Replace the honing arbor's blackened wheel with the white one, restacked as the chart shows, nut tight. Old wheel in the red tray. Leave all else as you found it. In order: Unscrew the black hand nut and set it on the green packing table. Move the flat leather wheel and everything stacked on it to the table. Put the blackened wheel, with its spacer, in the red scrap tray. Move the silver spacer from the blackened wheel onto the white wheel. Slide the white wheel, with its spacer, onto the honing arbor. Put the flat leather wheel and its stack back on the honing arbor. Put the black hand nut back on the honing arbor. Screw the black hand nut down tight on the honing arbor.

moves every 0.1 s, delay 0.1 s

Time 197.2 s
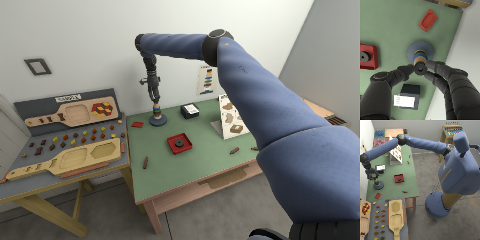C539 R455626462500600500471500596024t500476677i515522678m485522678e531529385 E483539

R498498499500545500500t500506498i500496499m500496499e493504499
R498497499500528500500t500502500i500499500m500499500e494500498
Rt500499500i500501500m500501500
R499497498t500498500i500502500m500502500
R499498498501495500500t500497500i500504500m500504500
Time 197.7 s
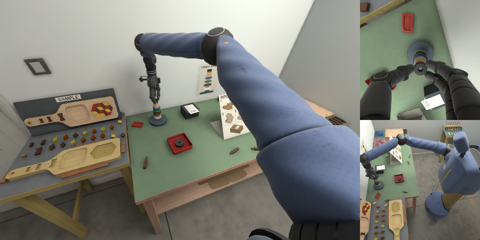C539 R455626462500600500512500599028t500473677i515524678m485524678e531528384 E483539

R500498498501476500500t500496500i500505500m500505500e495496499
R500498498500457500500t500496500i500505500m500505500
R500497498500448500500
R500499499500447500500e492490496
R501499499500447500500
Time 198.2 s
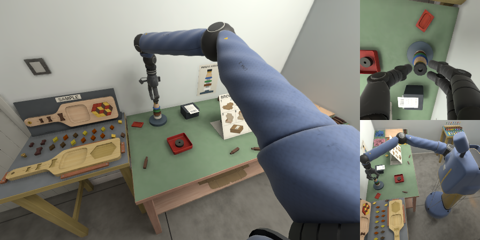C539 R455626462500600500438500578037t500469677i515529678m485529678e530522383 E483539

R500498498500446500500
R500498498500446500500e490488495
R500498499500447500500
R500498499500447500500
R500499499501447500500
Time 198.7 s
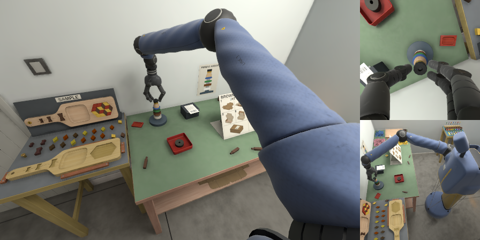C539 R455626462500600500400500502038t500469677i515529678m485529678e528514380 E483539

R500498499501447500500e488487494
R500498499500447500500
R499497499500447500500
R499498499500447500500e484487492
R499499499501446500500
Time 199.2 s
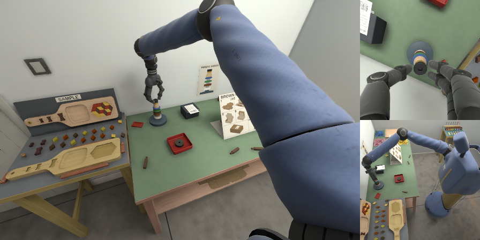C539 R455626463500600499441499419038t500469677i515529678m485529678e523505376 E483539

R499499499501447500500
R500498499501449500500e489497496
R499498499500451500500
R499498499500452500500
R498498499500452500500
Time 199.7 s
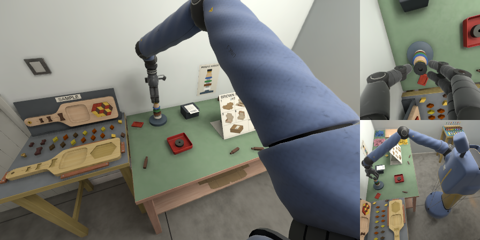C539 R455625463500600500530500404038t500469677i515529678m485529678e519499373 E483539

R499499498500452500500
R499499498500452500500
R499499498500451500500
R499498498500451500500
R499498498500452500500
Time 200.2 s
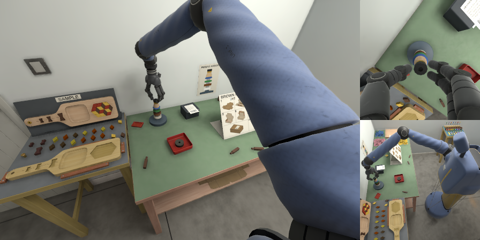C539 R455625463500600499593500462038t500469677i515529678m485529678e519500373 E483539

R499498498501452500500
R499499498501452500500
R500499498500451500500
R500499498500451500500
R500498498500452500500
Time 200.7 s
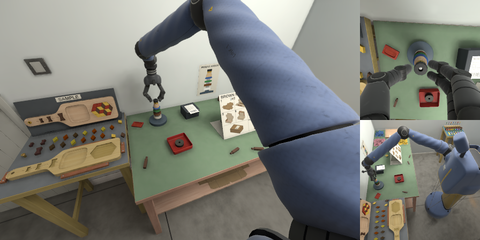C539 R455626463500600500588500548038t500469677i515529678m485529678e519499373 E483539

R500498498500453499500
R499498498500466499500
R499499498500484500500
hold
hold
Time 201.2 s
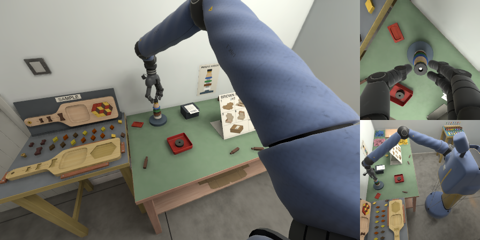C539 R455625463500600500555500583038t500469677i515529678m485529678e520499373 E483539

hold
R499500498500501500500t500506500i500495500m500495500
R499502498500502500500
R500501498t500506500i500495500m500495500
R500499498500502500500t500506500i500495500m500495500
Rt500501500i500495500m500495500
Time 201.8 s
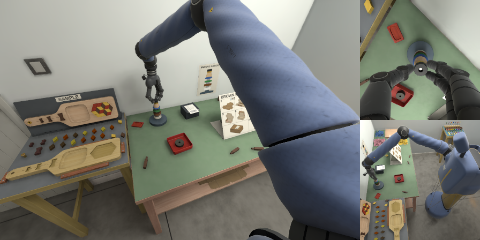C539 R455626462500600500557500582027t500475677i515524678m485524678e520500373 E483539

R500499499500505500500i500499500m500494500e500512506
R499500499500523500500t500505498i500498499m500498499e505521510
R499501499500543500500t500509497i500496498m500497498
R499501499500553500500t500511497i500494498m500495498
R499501499500556500500t500510497m500494498
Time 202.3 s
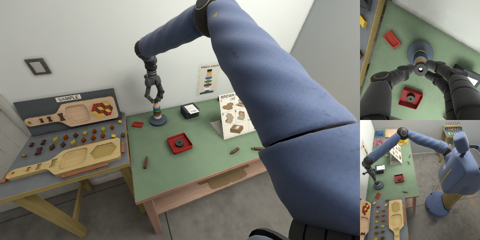C539 R455627463499600500586501551024t500476677i515523678m485523678e524506377 E483539

R500501498500556499500
R500500498500555499500
R500501498500555500500
R500501498500556500500
R500501498500556500500
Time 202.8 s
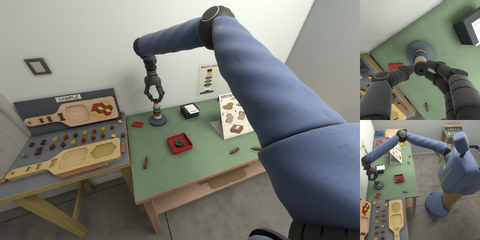C539 R455627463500600500589500455023t500476677i515522678m485522678e528517381 E483539

R500500498500555500500
R500500497500554500500
R500501497500553500500
R499501497500553500500
R499500497500553500500
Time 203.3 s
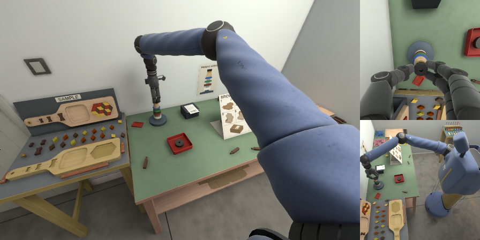C539 R455627463500600500512500401024t500476677i515522678m485522678e531525384 E483539

R499501497500552500500e493516503
R499501497500551500500
R499500497500550500500e495510501
R499501497500550500500e494507500
R498500497500550500500e493506500
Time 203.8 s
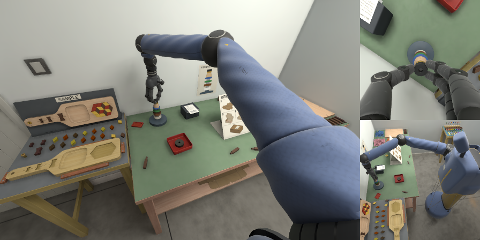C539 R455627463500600500428500431023t500476677i515522678m485522678e532529385 E483539

R498500497500551500500e494507500
R498501497500551500500e493506500
R498500497500550500500e495504499
R498500498500550500500e495504499
R498500498500550500500e495504499
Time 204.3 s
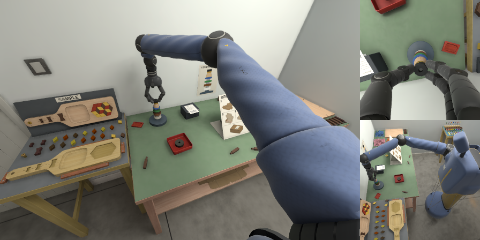C539 R456627463500600500401500515023t500476677i515522678m485522678e532530385 E483539

R498500498501550500500e495504500
R498500498501550500500e494504500
R498499498500550500500e494504499
R498499498500550501500e495503500
R498498499501550500500e495502499
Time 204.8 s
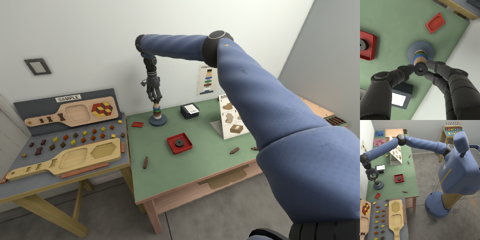C539 R455627462500600500451500587023t500476677i515522678m485523678e532530385 E483539

R498497499501541500500t500505498i500497499m500497499e493501499
R498497499500522500500t500501500i500499500m500499500
Rt500499500i500501500m500501500e494498499
R499497498t500498500i500503500m500503500
R500497498501490500500t500497500i500504500m500504500
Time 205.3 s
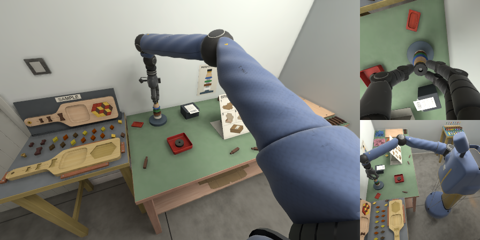C539 R455627462500600500496500600027t500474677i515523678m485523678e531528385 E483539

R500498498500470500500t500495499i500506500m500506500e493495498
R500499498500454500500m500504500
R499498498500447500500e491489496
R500498499500446500500
R500498499500447500500
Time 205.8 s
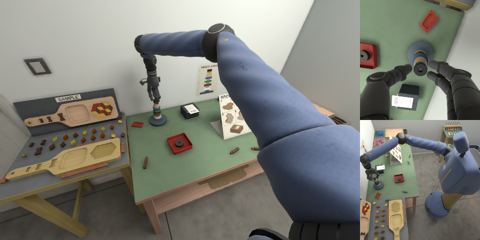C539 R455627462500600500435500576038t500469676i515529678m485529678e530522383 E483539

R500498499500447500500e490490496
R500499499500447500500
R500498499501447500500
R499499499501446500500e489487494
R500498499500446500500
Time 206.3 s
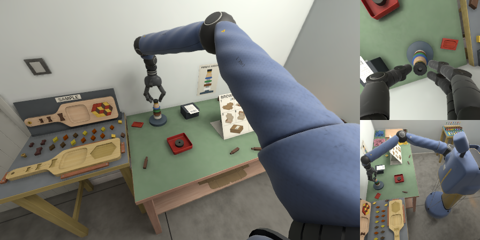C539 R455627462500600500401500490038t500469676i515529678m485529678e528514380 E483539

R499497499500447500500
R499498499500447500500
R499499499500447500500e485487492
R499498499501447500500
R499497498501447500500
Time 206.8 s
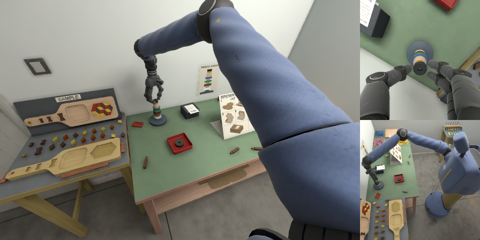C539 R455627463500600499452499412038t500469676i515529678m485529678e523505376 E483539

R499498498500448500500
R500499499500450500500
R499499498500451500500
R499498498501451500500
R500498498501452500500
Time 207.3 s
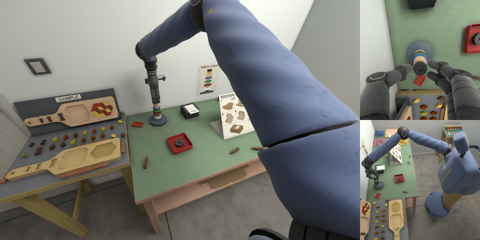C539 R455626463500600499542500409038t500469676i515529678m485529678e519500373 E483539

R500498499500452500500
R499499498500452500500
R499499498500452500500
R499498498500452500500
R499498498500451500500
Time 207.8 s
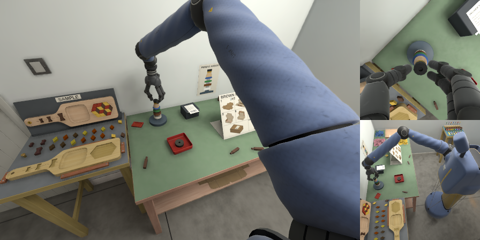C539 R455626463500600500598500482038t500469676i515529678m485529678e519500373 E483539

R499499498500451500500
R500499498500451500500
R500499498500452500500
R500498498501452500500
R500498498501452500500
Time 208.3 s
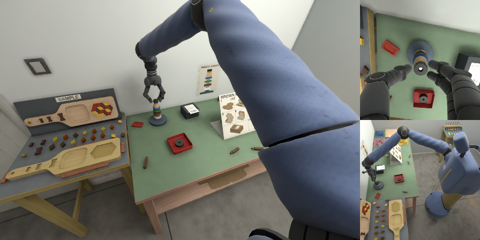C539 R455627462500600500581501558038t500469676i515529678m485529678e520499373 E483539

R500498498500455499500
R499499498500471499500
hold
R500499499500498500500
hold
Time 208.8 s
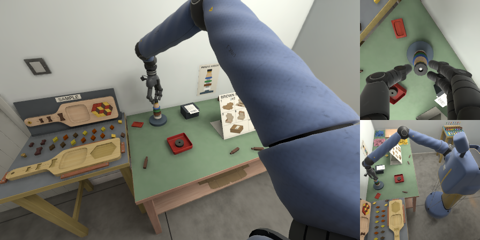C539 R455627462500600500541500591038t500469676i515529678m485529678e520499373 E483539

hold
hold
R499499498500501500500t500504500i500496500m500496500
R500499498500502500500i500495500m500495500
R500499498500502500500t500504500i500495500m500495500
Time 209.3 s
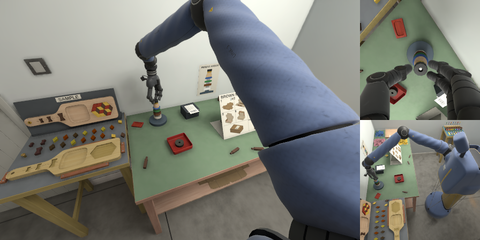C539 R455627462500600500542500591032t500472676i515527678m485526678e520500373 E483539

R500499498500502500500t500504500i500495500m500495500
Rt500504500i500495500m500495500
R499498499500505500500t500504500i500499500m500495500
R499499499500523500500t500501500i500499500m500499500e502517508
R499500499500541500500t500503499i500497499m500498499e508527513
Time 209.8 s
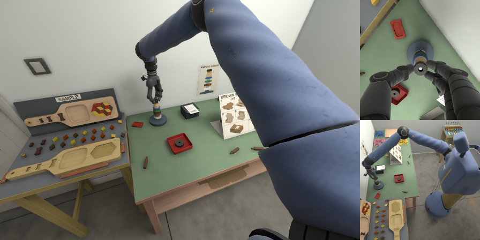C539 R455627462500600500555500583026t500475677i515524679m485522679e521501375 E483539

R499501499500551500500t500506498i500494498m500495498
R499502499500553500500t500508497i500493497m500493497
R499501499500553500500i500494498m500494498
R499500499500553500500
R500500499500554499500
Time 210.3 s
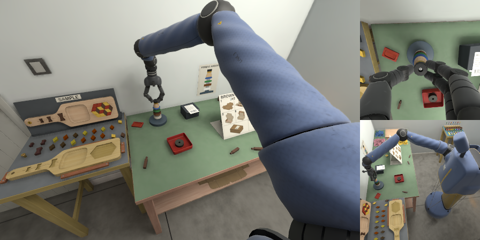C539 R455627463499600500600501505024t500476676i515522678m485521678e527512380 E483539

R500500499500554499500
R500500499500553500500
R500500499500553500500
R500500498500553500500
R500500498500553500500
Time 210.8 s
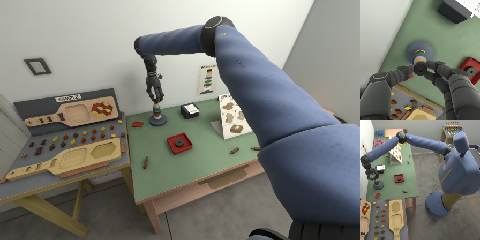C539 R455627463500600500560500420024t500475676i515522678m485521678e530522383 E483539

R500500498500553500500
R500500498500553499500
R500500498500553499500
R500500498500553500500
R501500498500551500500e496513502
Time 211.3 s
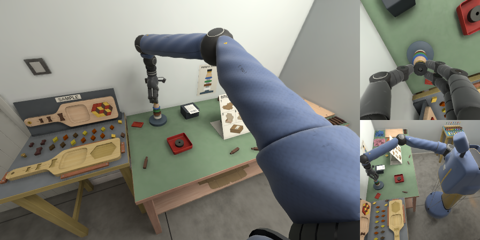C539 R455627463500600500469500405024t500475676i515522677m485521678e532529385 E483539

R501500497500549500500e494507501
R500500497500549500500e494504500
R500500497500548500500e495505500
R500500497500548500500e494504500
R500500497500548500500e494504500
